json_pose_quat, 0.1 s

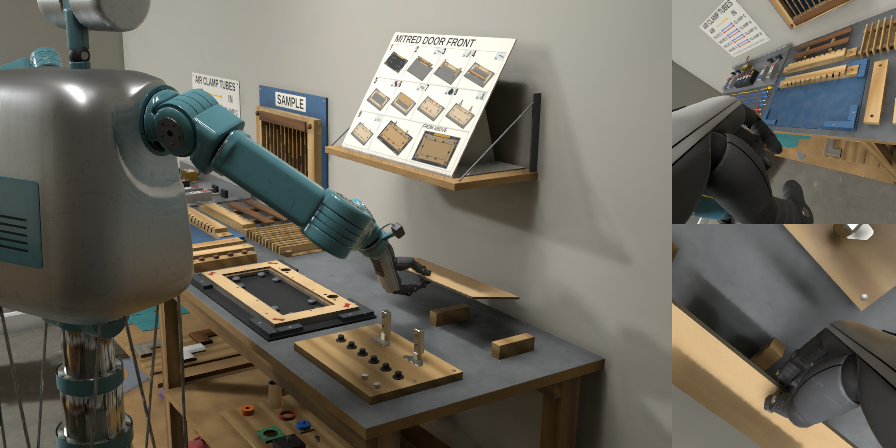R 492 -480 91, 85 -47 -21, -18 11 -98, 0, tips 15 39 124, 21 52 125, 4 53 124. L 381 382 316, 0 0 -100, -94 -35 0, 21, tips 16 -22 106, 17 -72 108, 7 -44 74. Base. Camera -1090 -1182 656, 84 49 -25, 50 -87 0
{"right": {"position": [0.492, -0.480, 0.091], "rotation": [0.319, -0.393, 0.673, -0.539], "gripper": 0.000, "thumb": [0.015, 0.039, 0.124], "index": [0.021, 0.052, 0.125], "middle": [0.004, 0.053, 0.124]}, "left": {"position": [0.381, 0.382, 0.316], "rotation": [0.001, -0.820, 0.572, 0.001], "gripper": 0.021, "thumb": [0.016, -0.022, 0.106], "index": [0.017, -0.072, 0.108], "middle": [0.007, -0.044, 0.074]}, "base": [0.000, 0.000, 0.000]}

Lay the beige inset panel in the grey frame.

{"right": {"position": [0.495, -0.425, 0.091], "rotation": [0.317, -0.395, 0.674, -0.538], "thumb": [0.020, 0.075, 0.104], "index": [0.019, 0.030, 0.113], "middle": [0.004, 0.044, 0.119]}, "left": {"position": [0.382, 0.382, 0.316], "index": [0.016, -0.072, 0.108]}}
